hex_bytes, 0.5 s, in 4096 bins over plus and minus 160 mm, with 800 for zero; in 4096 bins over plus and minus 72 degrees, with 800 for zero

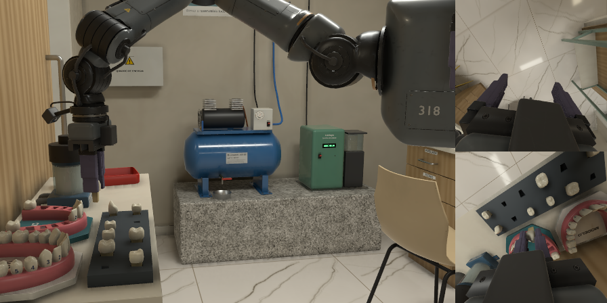R -257 219 891, 1 100 1, -13 1 -99, 18. L 345 14 606, 0 100 0, -91 0 41, 94. Base. Camera 333, 0 17 99, 100 0 0

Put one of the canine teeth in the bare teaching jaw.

56D85F82B8067F32ADE5B800800800800800800000800800800
